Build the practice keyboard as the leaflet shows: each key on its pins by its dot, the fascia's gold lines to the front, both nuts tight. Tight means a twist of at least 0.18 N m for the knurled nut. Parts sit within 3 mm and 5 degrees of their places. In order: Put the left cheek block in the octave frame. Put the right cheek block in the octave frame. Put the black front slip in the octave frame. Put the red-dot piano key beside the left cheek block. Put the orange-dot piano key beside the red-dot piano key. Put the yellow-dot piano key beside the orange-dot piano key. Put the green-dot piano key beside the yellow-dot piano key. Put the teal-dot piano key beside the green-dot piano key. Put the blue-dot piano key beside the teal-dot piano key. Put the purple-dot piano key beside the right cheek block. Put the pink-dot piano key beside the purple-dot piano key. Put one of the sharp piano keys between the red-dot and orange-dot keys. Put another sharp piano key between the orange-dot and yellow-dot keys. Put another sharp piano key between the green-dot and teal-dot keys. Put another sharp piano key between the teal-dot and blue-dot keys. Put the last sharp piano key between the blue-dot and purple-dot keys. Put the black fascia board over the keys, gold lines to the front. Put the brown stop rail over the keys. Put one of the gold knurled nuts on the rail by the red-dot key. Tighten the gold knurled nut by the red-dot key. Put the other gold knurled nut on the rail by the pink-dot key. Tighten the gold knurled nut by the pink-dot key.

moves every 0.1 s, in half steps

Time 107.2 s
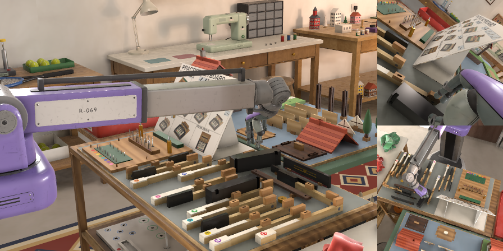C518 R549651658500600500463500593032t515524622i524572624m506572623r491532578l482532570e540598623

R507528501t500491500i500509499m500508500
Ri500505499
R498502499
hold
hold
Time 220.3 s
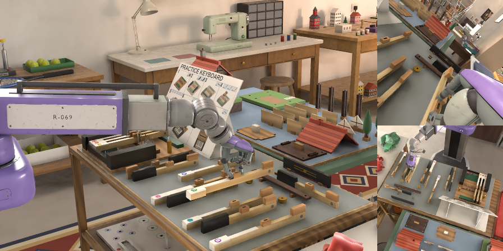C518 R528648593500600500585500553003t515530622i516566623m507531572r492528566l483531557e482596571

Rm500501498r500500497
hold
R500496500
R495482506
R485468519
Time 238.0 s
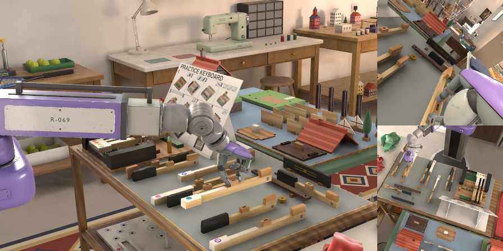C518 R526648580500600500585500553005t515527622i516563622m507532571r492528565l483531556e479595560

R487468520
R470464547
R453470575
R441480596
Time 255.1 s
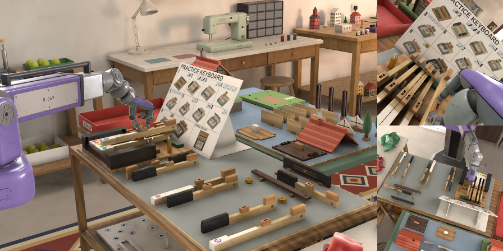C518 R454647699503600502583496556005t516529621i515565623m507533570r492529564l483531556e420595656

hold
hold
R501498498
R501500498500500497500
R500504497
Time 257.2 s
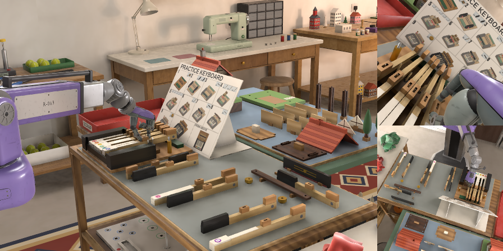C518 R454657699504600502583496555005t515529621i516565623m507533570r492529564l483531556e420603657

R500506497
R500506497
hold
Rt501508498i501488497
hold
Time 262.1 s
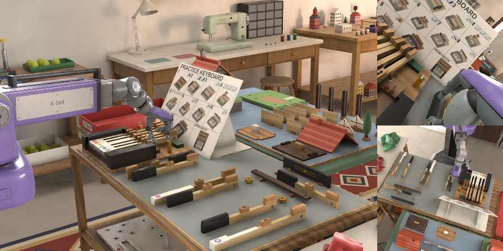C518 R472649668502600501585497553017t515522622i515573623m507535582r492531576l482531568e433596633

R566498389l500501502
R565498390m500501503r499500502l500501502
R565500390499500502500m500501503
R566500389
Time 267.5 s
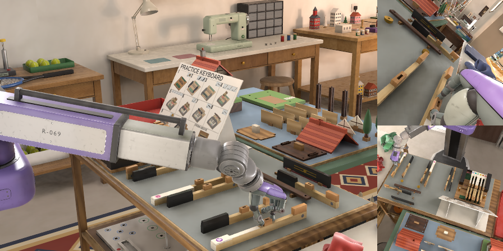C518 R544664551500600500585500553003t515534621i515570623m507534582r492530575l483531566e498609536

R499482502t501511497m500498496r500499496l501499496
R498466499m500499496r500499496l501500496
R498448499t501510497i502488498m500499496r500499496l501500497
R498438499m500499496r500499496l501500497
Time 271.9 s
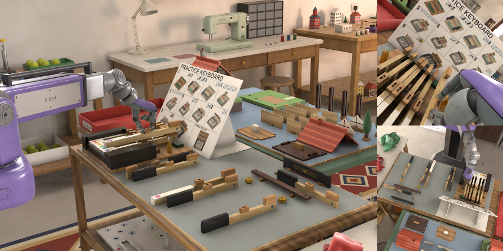C518 R456647693502600502585497553002t515534622i516571623m507532570r492529565l483531557e422595651

hold
Rt502510497r500500498
hold
R501498496
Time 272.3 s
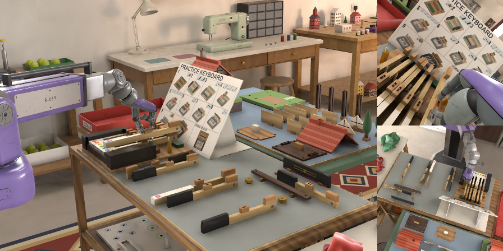C518 R456647693502600502585497553002t516534622i516570623m507532570r492529564l483531557e422595651

hold
hold
hold
hold
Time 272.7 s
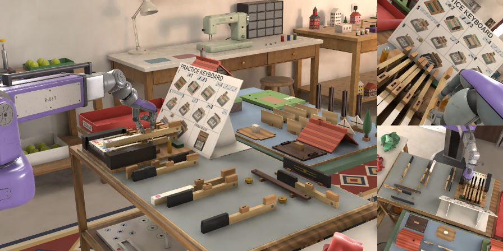C518 R456647693502600502585497553002t516534622i516570623m507532570r492529564l483531557e422595651

R500498497502498501500
R500498497502496501500
R503498497
hold
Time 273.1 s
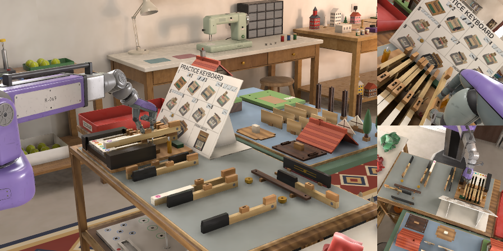C518 R456647693502600503584497555002t516534622i516570623m507532570r492529564l483531557e423595650

hold
hold
hold
R500500497
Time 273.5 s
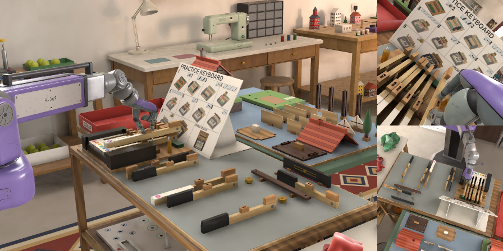C518 R457647693502600503584497555002t516534622i516570623m507532570r492529564l483531557e423595650

R500502497499498502500
R498506499
R498508499502500501500
R500508497
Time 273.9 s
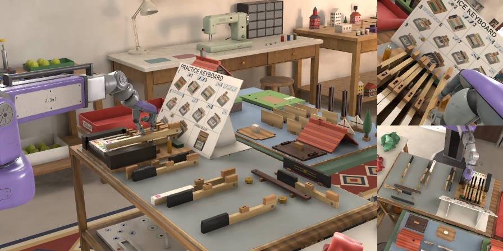C518 R456649693501600502583498555002t516534622i516570623m507532570r492529564l483531557e423596650

R501506498
R501508498
R500508497
R500508497
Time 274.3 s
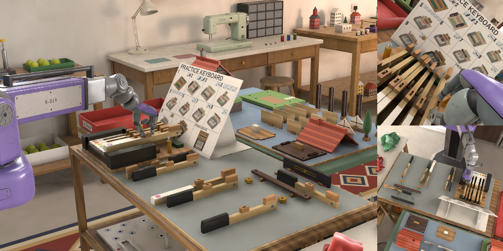C518 R456651693501600503583498555002t516534622i516570623m507532570r492529564l483531557e423598650

R500508497
R500510497
R500510497
R500508497
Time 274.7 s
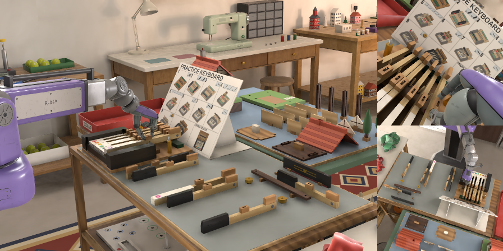C518 R456653692501600503583498555002t516534622i516570623m507532570r492529564l483531557e423600650

R501506498500502500500
R500508500
R498508499
R500508497
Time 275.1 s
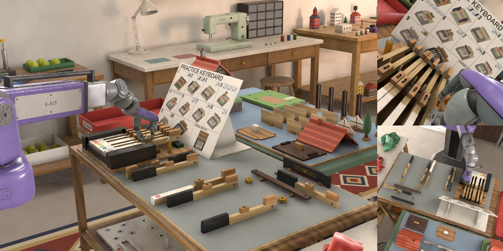C518 R456655693501600503584498554002t516534622i516570623m507532570r492529564l483531557e423602651

R500508497
R500510497
R500506497
hold
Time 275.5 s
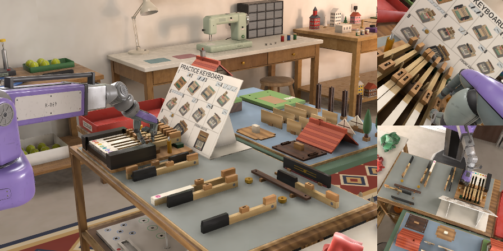C518 R456657692501600503584498554002t516534622i516570623m507532570r492529564l483531557e423604651

hold
Rt500507498i500491499
Rt500503499i500497500r500500499
Rt500499500i500501500r500500499
R501502498r499500500
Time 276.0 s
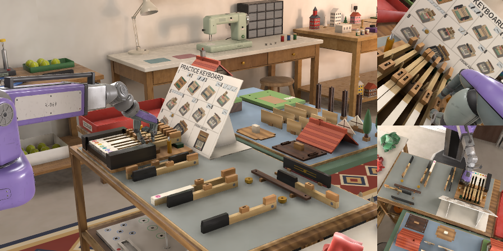C518 R456657692501600503584498554003t516534622i515572623m507532570r493529564l483531557e423604651

Rt500499500i500501500r499500500
Rt500499500i500501500r500500499
Rt500497500i500503500r500500499
Rt500490500i500507500m500500504r500500503l500500504
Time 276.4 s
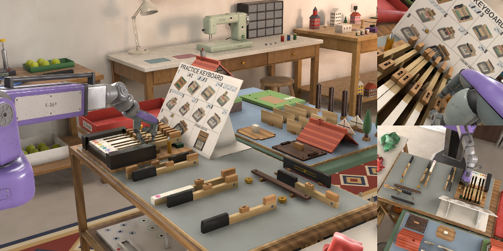C518 R457658692501600503584498554005t516532622i515573623m507532570r492529565l483531557e423604651

Rt500484500i500507500m500501507r499501507l500500505
Rt499482500m500502509r499501505l500501510
Rt499485500i500501500m500502509r500500503l500500505
Rt499486500m499503509r500501503
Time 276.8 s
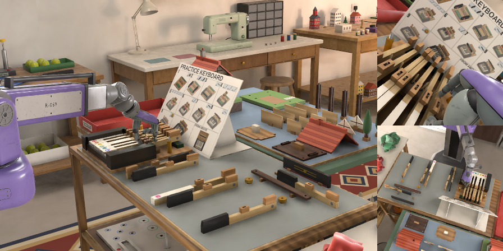C518 R457658693501600503584498554021t516521621i515580623m507534577r492530571l483531563e423604651

Rt499496500i499497500m499502508r500502506l500501507
Rt500500501i500497500
Rt500504501
R500498497t500503500
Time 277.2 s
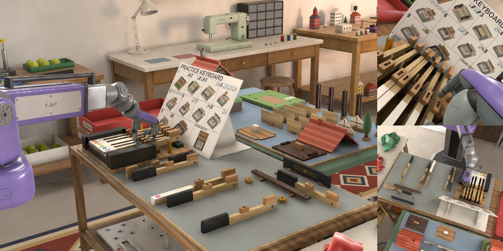C518 R457658692501600503584498554028t515513622i515577623m506536586r492532578l482532570e423604651

Rt500504500
Rt500504500
Rt500502500i500496500
Rt500507499i500491500m500499497r500499497l501500498
Rt501511498i501487499m500498496r500499496l501499496
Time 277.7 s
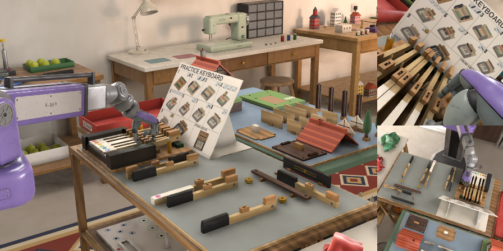C518 R456658692501600503584498554022t515517622i516573623m506536586r492532578l482532570e423604651

Rt501512498m501498496r500499496l502499496
R498496499t499497501i499507500m500501503r500500502l500501502
R500478497i499510500m500501503r499501503l500501502
R503462490t499495501i499508500l499501504
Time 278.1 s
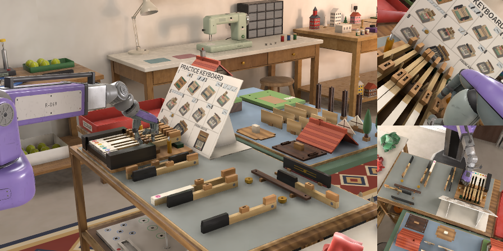C518 R457656693501600503584498554018t515521622i515574623m506535586r492531578l482532569e423603651

R520458462i500501500m500501501
R539464432t500501500i500497500
R555478409
R563488396498502499500
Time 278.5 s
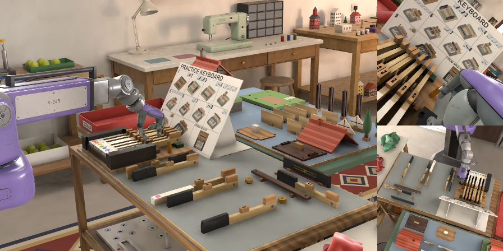C518 R464649680501600503584498554020t515521622i515575623m506536586r491532579l482532570e429597639

R562494394497502500500
R564498392
R564498392
R564498392
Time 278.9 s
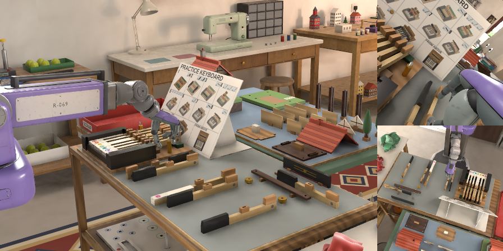C518 R478649657500600502584499554019t515521622i515574623m506536587r491532579l482532570e439596620

R564498392497502500500
R565500393
R563500396
R559502401
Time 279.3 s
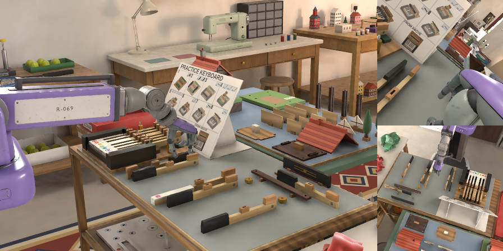C518 R490649638500600501585500553019t515521622i515574623m506536587r491532579l482532570e449596602

R553506409496500499500
R547512419
R531524445
R514530473
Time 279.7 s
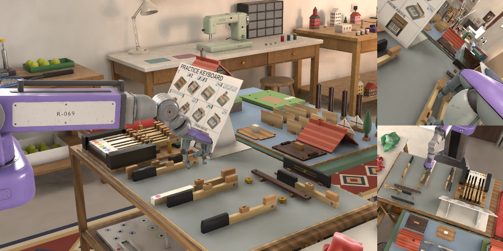C518 R501651619500600500584500554019t515521622i515574623m506536587r491532579l482532570e457598590

R505520491
hold
hold
hold
hold
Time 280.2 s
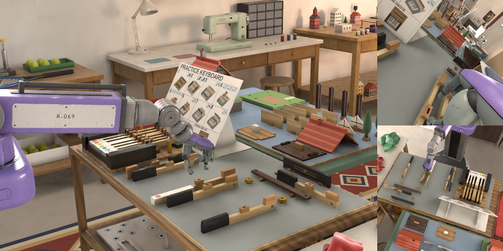C518 R502655618500600500584500554019t515521622i515574623m506536587r491532579l482532570e458600590

R500516497
R501534498
R501542498
R498540499
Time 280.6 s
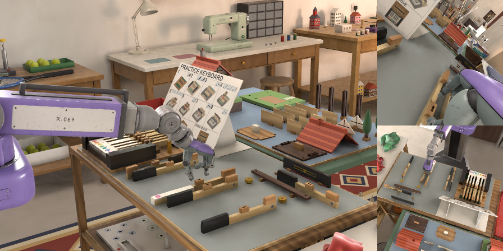C518 R502661618500600499584500554019t515521622i515574623m506536587r491532579l482532570e458605590

R498522499
hold
hold
R501500498t500503500i500497500
Rt500504500i500496500
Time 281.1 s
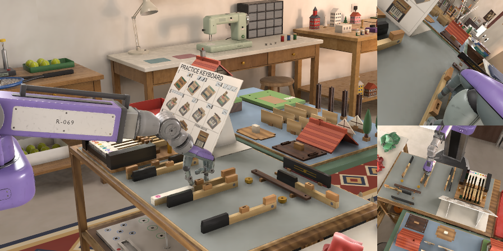C518 R502664618500600499584500554018t515521622i515573623m506536587r491532579l482532570e458608590

Rt500504500
Rt500505500i500496500
Rt500505500i500496500
R498498499t500504500i500496500
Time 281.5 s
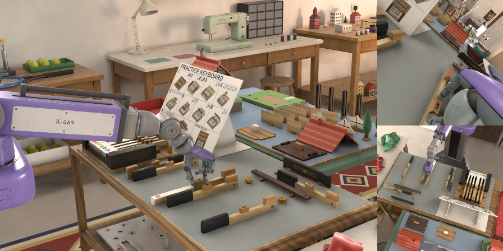C518 R502664618500600499584500554010t515527622i515568623m506536587r491532579l482532570e458608590

Rt500504500i500495500
Rt500505500i501495499
Rt500501500i500498500
Rt501505498i501494499m500500499r500499498l501500500
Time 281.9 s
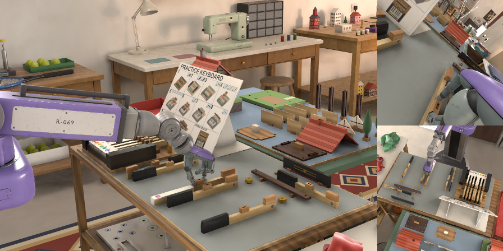C518 R502664618500600499584500553008t515528623i515566623m506536587r491532579l482532570e458608590

Rt501510496i501490498m500498496r501499496l501500497
Rt501513496i502487498l502499496
Rt501512496m500498496r500499496
Rm500498496r500499496l502500496
